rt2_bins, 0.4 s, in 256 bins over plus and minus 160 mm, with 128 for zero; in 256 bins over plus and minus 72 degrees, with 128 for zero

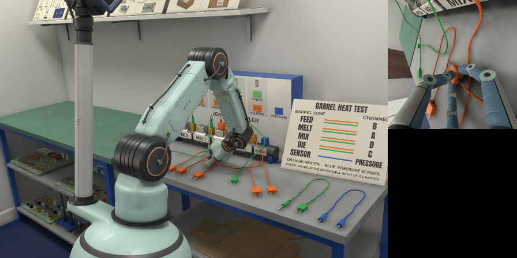R 499 210 826, 18 79 -59, -12 -57 -81, 17, tips 0 -2 145, 21 10 146, -21 11 146. Base. Camera -674 -780 1443, 70 64 -30, 66 -75 -7

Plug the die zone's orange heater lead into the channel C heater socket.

0 128 128 141 128 128 128 252 128 128 128 128 128 128 128 128 128 128 128 128
